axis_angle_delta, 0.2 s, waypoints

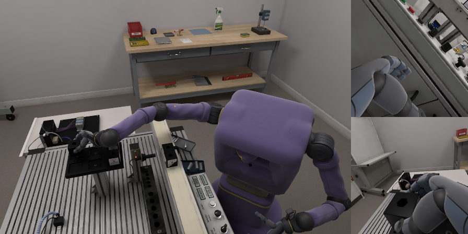R 702 -665 271, 57 -56 -60, -70 -71 0, 44, tips 16 9 106, 26 69 107, 7 69 107. L 485 106 -6, -8 -97 -24, -94 -1 35, 83, tips 17 11 104, 26 -92 107, 7 -92 107. Camera 1120 82 961, -70 -41 -59, -51 86 0

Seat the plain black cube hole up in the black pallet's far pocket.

right position: 0.0 -0.3 -0.8; rotation: 0.02 0.96 0.28 0.8; gripper: 3.0; thumb: 0.3 3.1 -0.7; index: 0.0 -2.3 -0.6; middle: 0.0 -1.3 -0.2
left position: 0.0 0.1 0.0; rotation: -0.30 -0.93 0.18 0.1
